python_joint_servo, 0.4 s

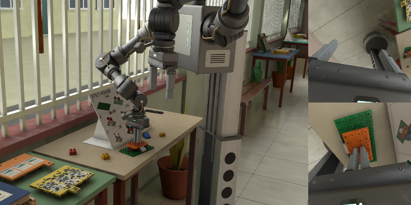R joints 52 23 -113 114 -68 -47 -29, 253 -167 56, 0 0 -100, 45 -89 0, 7. L joints -29 128 20 115 -63 24 137, 427 468 466, 0 0 -100, 0 -100 0, 110. Torso joints 926. Base. Camera 893 1481 725, -39 -88 -26, -92 39 4
right.servo_j([0.906, 0.408, -1.972, 1.985, -1.182, -0.828, -0.501])
right.gripper.move(0.007)
left.servo_j([-0.498, 2.239, 0.354, 2.011, -1.093, 0.416, 2.400])
left.gripper.move(0.110)
torso.move(0.926)
base.move(0.000, 0.000, 0.000)

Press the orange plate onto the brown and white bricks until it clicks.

right.servo_j([0.889, 0.412, -1.972, 1.953, -1.145, -0.832, -0.551])
right.gripper.move(0.008)
